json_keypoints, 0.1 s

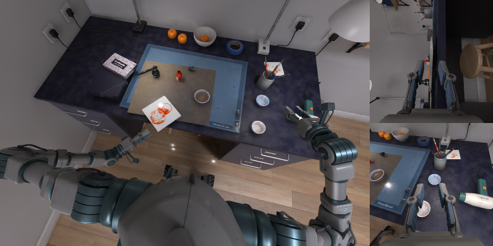R 490 -350 973, 83 23 -50, 27 -96 -1, 30. L 332 261 759, 75 -66 0, 0 0 -100, 30. Base. Head 12 67. Camera 113 13 1543, 37 8 -92, 21 -98 0
{"right": {"points": [389.4, -378.2, 1032.9, 482.9, -326.1, 973.1, 496.2, -374.3, 972.8]}, "left": {"points": [242.3, 340.8, 758.5, 332.3, 261.3, 733.4, 332.0, 261.1, 783.8]}, "base": [0.0, 0.0, 0.000], "head": [0.214, 1.175]}

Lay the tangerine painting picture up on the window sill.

{"right": {"points": [389.5, -378.3, 1032.7, 483.0, -326.1, 973.0, 496.3, -374.3, 972.7]}, "left": {"points": [249.3, 332.5, 759.1, 339.8, 253.8, 734.0, 339.7, 253.6, 784.4]}, "base": [0.1, 0.0, 0.000]}
